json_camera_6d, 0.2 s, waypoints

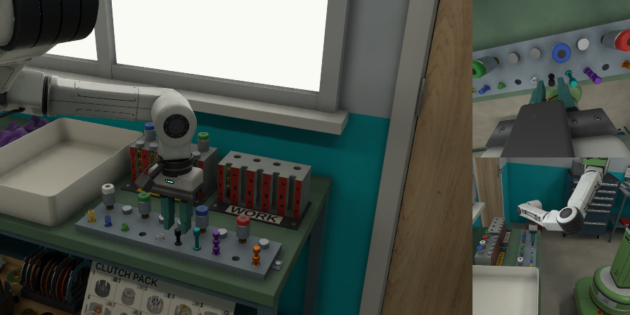R -117 132 1030, -2 90 43, 93 18 -33, 27. Base. Camera 1434, 2 -90 -44
{"arm": {"position": [-0.117, 0.132, 1.030], "rotation": [0.371, -0.398, 0.839, 0.929, 0.177, -0.326], "gripper": 0.027}, "base": [0.000, 0.000, 0.000]}

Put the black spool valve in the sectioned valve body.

{"arm": {"position": [-0.117, 0.141, 1.035], "rotation": [0.371, -0.398, 0.839, 0.929, 0.177, -0.326], "gripper": 0.027}, "base": [0.000, 0.000, 0.000]}
